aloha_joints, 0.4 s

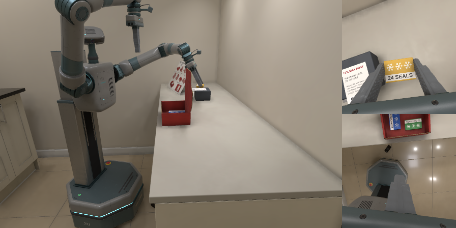R joints 152 26 -102 98 -35 100 70, 400 -99 1239, 2 0 -100, 1 -100 0, 0. L joints 117 38 -104 98 -93 76 61, 721 212 1002, 46 0 -89, 0 -100 0, 64. Torso joints 550. Base. Camera 829 -1157 1274, -22 92 -34, 97 22 -2
[2.044, 0.665, -1.817, 1.717, -1.619, 1.324, 1.062, 0.50, 2.647, 0.461, -1.776, 1.706, -0.608, 1.745, 1.215, 0.00, 0.550, 0.000, 0.000, 0.000]

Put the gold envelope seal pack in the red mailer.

[2.147, 0.645, -1.793, 2.013, -1.572, 1.425, 1.429, 0.48, 2.647, 0.460, -1.776, 1.703, -0.608, 1.746, 1.214, 0.00, 0.549, 0.000, 0.000, 0.000]
